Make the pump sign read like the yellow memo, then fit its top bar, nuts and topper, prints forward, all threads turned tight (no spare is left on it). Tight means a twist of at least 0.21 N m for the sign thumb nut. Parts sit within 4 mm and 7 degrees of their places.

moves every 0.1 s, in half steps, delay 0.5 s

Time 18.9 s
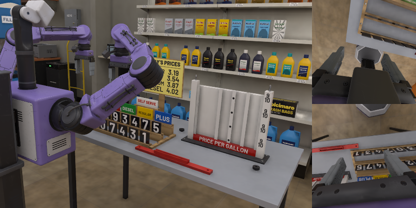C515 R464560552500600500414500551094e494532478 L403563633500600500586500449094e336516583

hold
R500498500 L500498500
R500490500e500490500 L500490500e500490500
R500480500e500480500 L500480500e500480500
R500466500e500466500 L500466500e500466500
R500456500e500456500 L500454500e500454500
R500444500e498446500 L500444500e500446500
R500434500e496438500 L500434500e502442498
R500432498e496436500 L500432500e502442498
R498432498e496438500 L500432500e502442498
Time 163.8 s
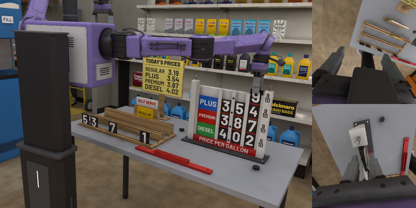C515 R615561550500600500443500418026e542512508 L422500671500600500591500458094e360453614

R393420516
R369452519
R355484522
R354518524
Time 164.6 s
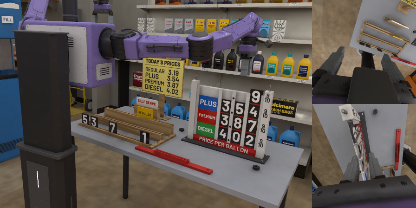C515 R595543553501600500443501418026e539512495 L422500671500600500591500458094e361453614

R364582527
R368588527
R370590527
R372592525
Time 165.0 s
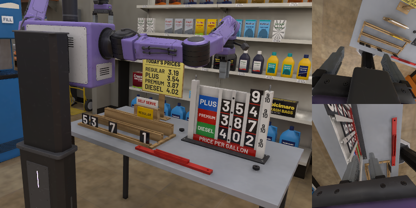C515 R573550557501600500443501418026e534515485 L422500671500600500591500458094e361453614

R372592525
R372592525
R374592524
R374592522
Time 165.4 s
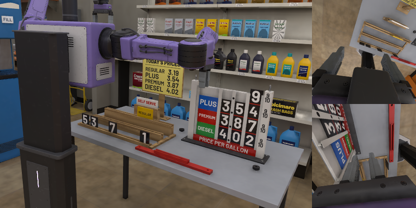C515 R552563561501600500443500418026e531517480 L422500671500600500591500458094e361453614

R375594520
R375594518
R377596514
R380596510
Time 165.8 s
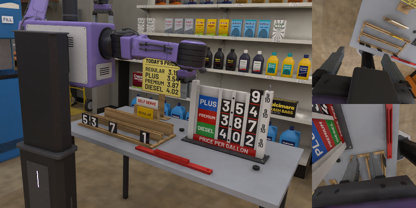C515 R533578565501600500443500418026e531517481 L422500671500600500591500458094e360453614

R384598503
R395598494
R410596487e521528592
R436590486e511536573
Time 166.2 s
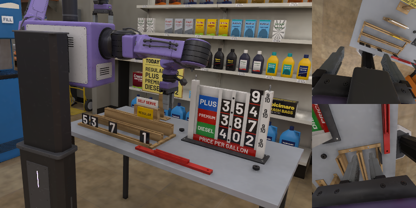C515 R513593568500600500443500418026e536517490 L422500671500600500591500458094e360453614

R459584490e506536560
R479572494
R492558497
R498538498
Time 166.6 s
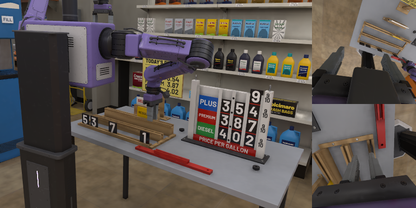C515 R496608568500600500443500418026e542519506 L422500671500600500591500458094e360453614

hold
hold
hold
hold
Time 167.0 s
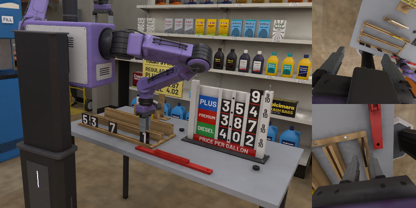C515 R491620566500600500443500418026e542524515 L422500671500600500591500458094e360454614

R500500500500500500480
hold
hold
hold
R500496500
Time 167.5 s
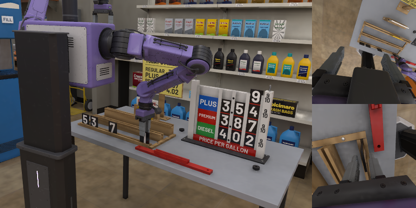C515 R491623566500600500443500418026e542525516 L422500671500600500591500458094e361454614

R500480500500500500497
R502458502
R511430507
R521408512500500500506
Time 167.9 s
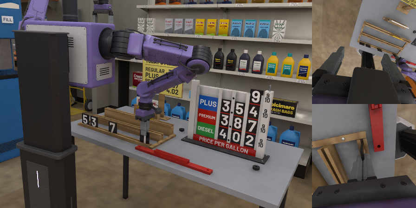C515 R491623566500600500443500418005e542525516 L422500671500600500591500458094e361454614

R543394524
R559386530
R576382535
R585382530
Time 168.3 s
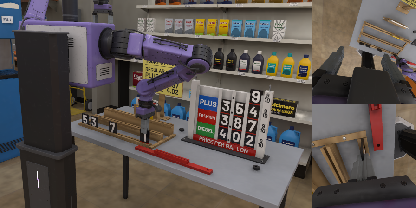C515 R492618567500600500443500418005e542523513 L422500671500600500591500458094e361454614

R592384519
R595384509
R599386500
R600386492
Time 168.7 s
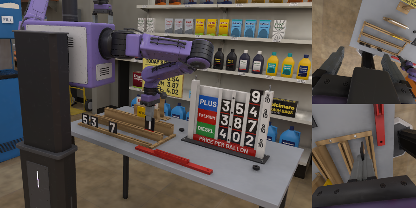C515 R500601571500600500443500418005e541518503 L422500671500600500591500458094e361454614

R603388488
R603388484
R605390480
R604392476
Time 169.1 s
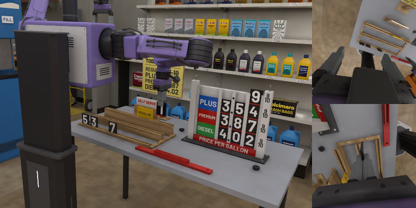C515 R516580573500600500443500418005e538516493 L422500671500600500591500458094e361454614

R608394473
R610398473
R614402475
R618406474
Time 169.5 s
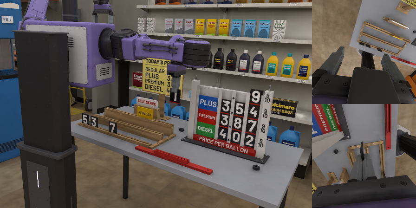C515 R530565571500600500443500418005e535517487 L422500671500600500591500458094e360454614

R624414476
R628424475
R636440477
R640456476
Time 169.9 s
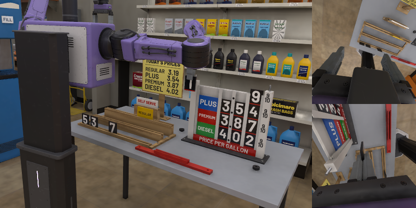C515 R549547567500600500443500418005e535516487 L422500671500600500591500458094e360454614

R645476478
R645494480
R637512483
R621526484
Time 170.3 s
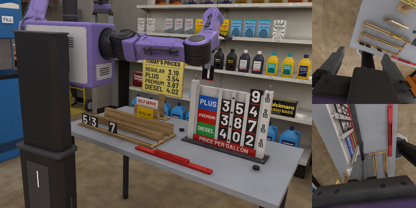C515 R570535563499600500443500418005e537513492 L422500671500600500591500458094e360453614

R589546489
R560558492
R532562495
R514554499
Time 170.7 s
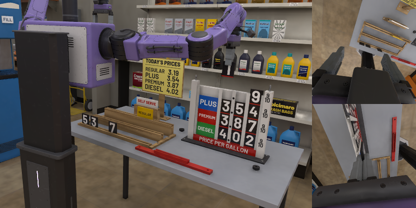C515 R589534561499600500443499418005e540510500 L422500671500600500591500458094e360453614

R504538500
R500520500
hold
hold
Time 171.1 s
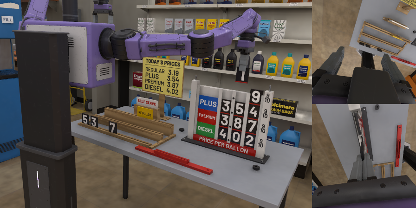C515 R601542559499600500443500418005e541509505 L422500671500600500591500458094e360454614

R500500500
hold
hold
R500506500
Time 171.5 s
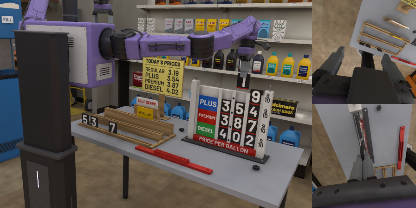C515 R601546559500600500443500418005e541510504 L422500671500600500591500458094e361454614

R500514502
R500522502
R500532500
R500544500
R500556498
R500562500
R500560500
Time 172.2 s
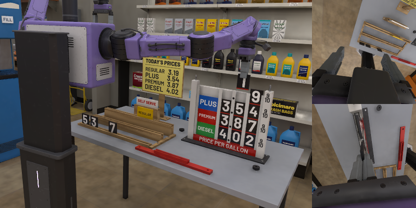C515 R602548559500600500443500418005e541510504 L422500671500600500591500458094e361454614

R500544500
hold
hold
hold
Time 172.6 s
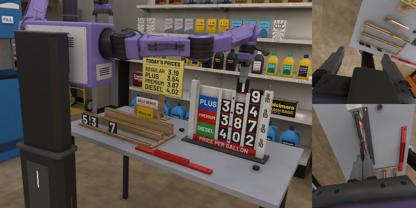C515 R602555559500600500443500418005e541512503 L422500671500600500591500458094e361454614

hold
R500500500500500500521
hold
hold
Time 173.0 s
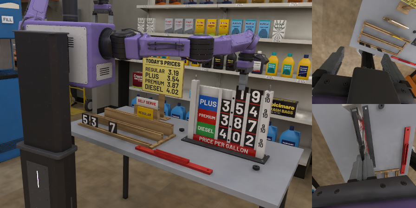C515 R602561560500600500443500418005e541512502 L422500671500600500591500458094e361454614

hold
R498496500
R498478500
R496456500
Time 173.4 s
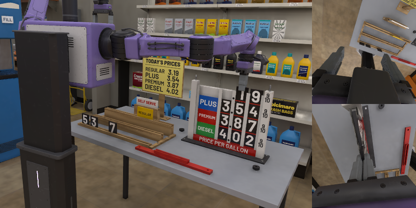C515 R602561559500600500443500418026e541512502 L422500671500600500591500458094e361454614

R486428505
R471412511
R438412524
R407422535
R382440544
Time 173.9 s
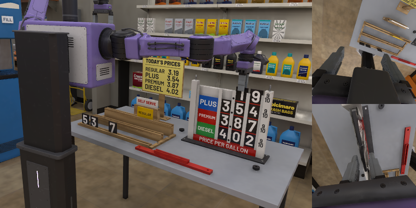C515 R601560560500600500443500418026e541512502 L422500671500600500591500458094e361454614

R368458547
R360478548
R356496546
R356514544
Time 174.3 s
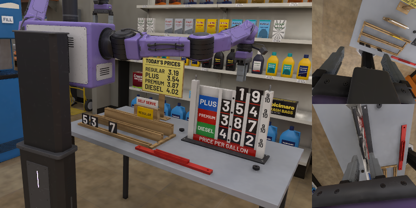C515 R596547562500600500443500418026e540511501 L422500671500600500591500458094e361454614

R355526542
R355536540
R355542540
R357548538
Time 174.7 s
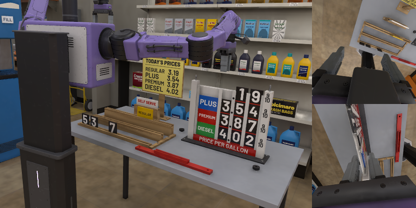C515 R576541569501600500443501418026e539512497 L422500671500600500591500458094e361454614

R357552538
R359554536
R359556536
R361560534
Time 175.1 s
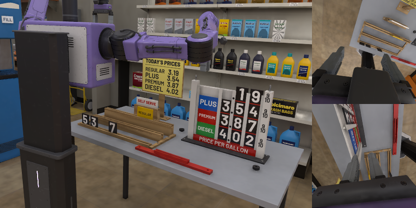C515 R554544575501600500443501418026e539513496 L422500671500600500591500458094e361454614

R361560534
R363562534e518494577
R363560536
R361562536
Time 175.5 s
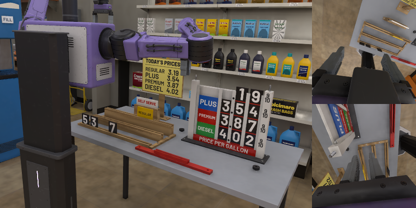C515 R532552581501600500443500418026e540512500 L422500671500600500591500458094e361454614

R361560538
R361560538
R361560540e486502644
R361560540e474508649
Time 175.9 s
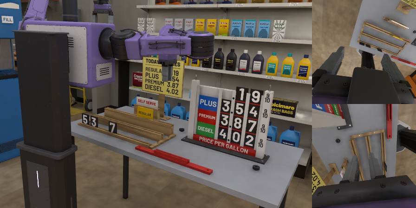C515 R511561586501600500443500418026e543510511 L422500671500600500591500458094e361454614

R361558542e457514655
R359558542e447516652
R362558544e432524647
R362556546e418528643
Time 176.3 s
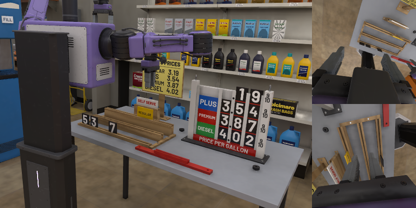C515 R490570592501600500443500418026e543508531 L422500671500600500591500458094e361453614

R362556548e410532629
R362554550e399534620
R362556550e390538609
R364558549e385544596
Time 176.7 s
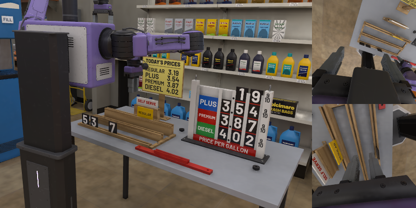C515 R469579599501600500443500418026e535510555 L422500671500600500591500458094e361453614

R368564549e381550582
R376574546e382560566
R387586541e390566549
R415596530e409568531
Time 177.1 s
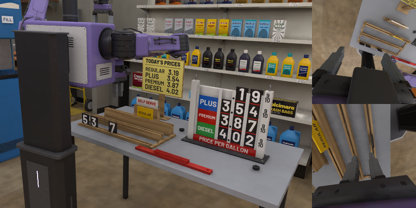C515 R445589607501600499443500418026e520515575 L422500671500600500591500458094e361454614

R444604520e435568512
R471600511e458562500
R486592503e471556495
R494576501e483546492
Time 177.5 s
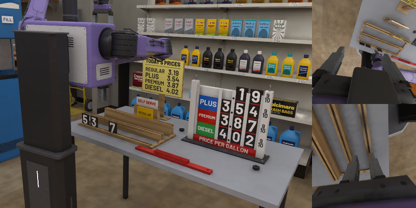C515 R428598614501600499443500418026e502523587 L422500671500600500591500458094e361453614

R498562500
R500538500
hold
R500508500
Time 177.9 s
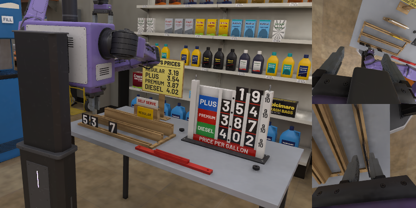C515 R419615617501600499443500418026e493533588 L422500671500600500591500458094e361453614

hold
hold
hold
R500500500500500500480
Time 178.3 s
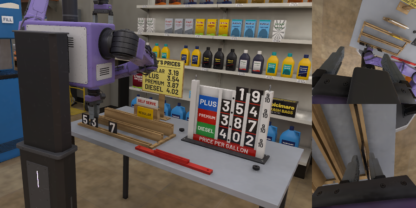C515 R419623617500600500443500418026e491538587 L422500671500600500591500458094e361454614

hold
hold
hold
R500496500
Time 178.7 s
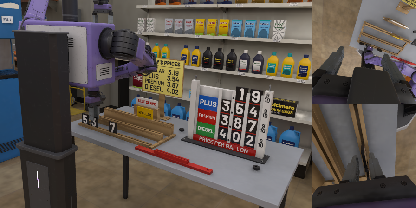C515 R419623617500600500443500418026e491538587 L422500671500600500591500458094e361454614

R500480500500500500497
R500458500
R504428498e519460506
R512404495500500500506e531446505
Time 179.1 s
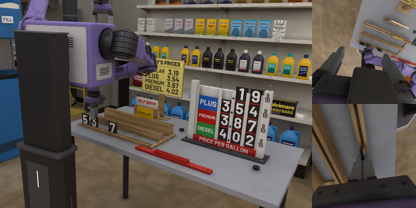C515 R419623617500600500443500418005e491538587 L422500671500600500591500458094e361454614

R535388487e552434497
R560384478e573428485
R583388468e593424469
R599392462e602426454
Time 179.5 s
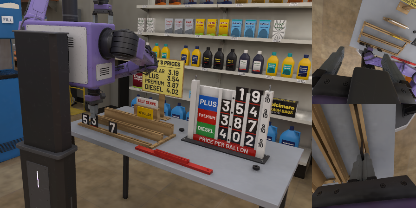C515 R419618617500600500443500418005e492535588 L422500671500600500591500458094e361453614

R605398460e599428444
R610402457e600432430 Le500500500
R613404459e596438418
R615408459e593440406
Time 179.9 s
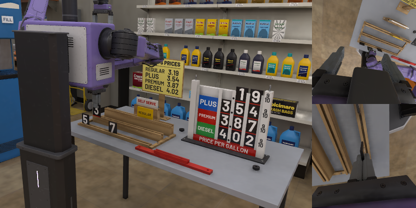C515 R426600615499600500443500418005e502524586 L422500671500600500591500458094e360453614

R619410460e586452397
R621414462e583456385
R623416466e573464380
R625420468e562468375
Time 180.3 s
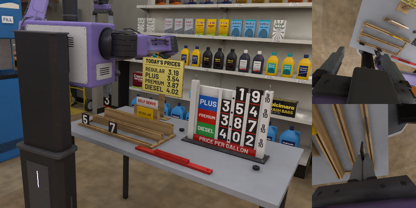C515 R443585609499600501443500418005e519513576 L422500671500600500591500458094e360454614

R628422469e552474372
R628422469e544484371
R630424471e534492374
R632426471e523494381
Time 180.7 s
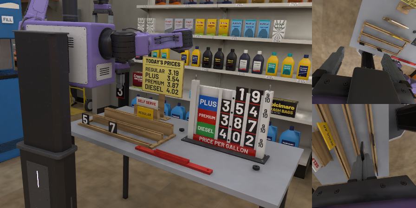C515 R464569602499600501443500418005e533506559 L422500671500600500591500458094e360454614

R632426473e515500390
R634428475e508504401
R634430475
R636432475
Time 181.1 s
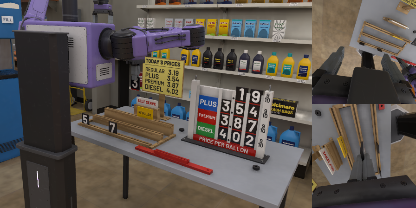C515 R481559599499600500443500418005e541503539 L422500671500600500591500458094e360454614

R636434475
R638438472
R640442470
R642446468
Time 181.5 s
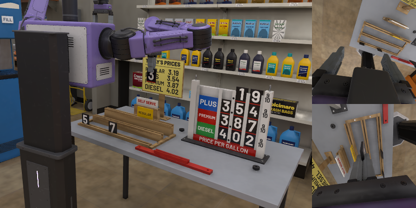C515 R502547595499600500443500418005e543503522 L422500671500600500591500458094e360453614

R643452464
R643458462
R645468458500500498500
R644478454
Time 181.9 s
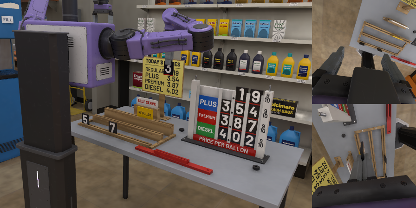C515 R523537591499600500443500418005e542504512 L422500671500600500591500458094e360453614

R646492448
R643504444
R641516440
R637528438
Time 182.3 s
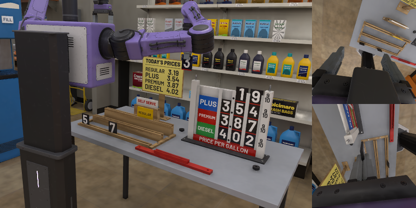C515 R545530586499600500443500418005e542505507 L422500671500600500591500458094e360453614

R625538442
R610550449
R579560462
R550568477
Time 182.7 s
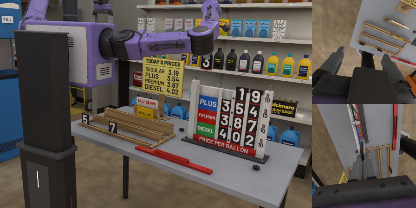C515 R567529578499600500443500418005e541507505 L422500671500600500591500458094e360453614

R525566488
R510558495
R504538498
hold
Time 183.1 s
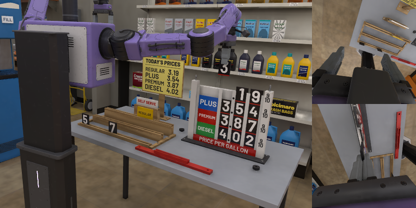C515 R585536570499600500443500418005e541508504 L422500671500600500591500458094e360453614

R500508500
hold
hold
hold
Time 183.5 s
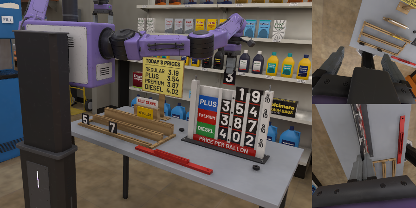C515 R588545568500600500443500418005e541510502 L422500671500600500591500458094e360453614

R498506500
R498512502
R498522502
R500530500
R500544500
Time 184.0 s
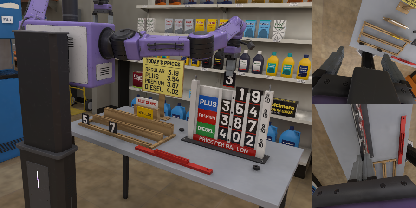C515 R588547569500600500443500418005e541510502 L422500671500600500591500458094e360453614

R500556500
R500562500
R500560500
R500542500
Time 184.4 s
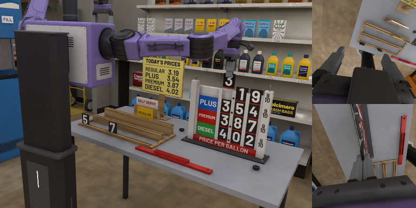C515 R588549569500600500443500418005e541511501 L422500671500600500591500458094e360453614

R500524500
hold
hold
hold
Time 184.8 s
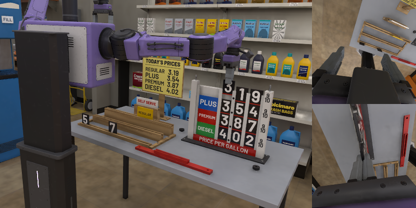C515 R588558569500600500443500418005e540512500 L422500671500600500591500458094e360453614

R500500500500500500521
hold
hold
hold
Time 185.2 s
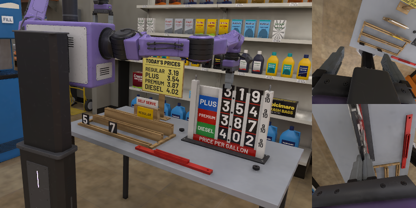C515 R588561569500600500443500418005e540512500 L422500671500600500591500458094e360453614

R498496500
R498478500
R496454500
R483428510
R464410522
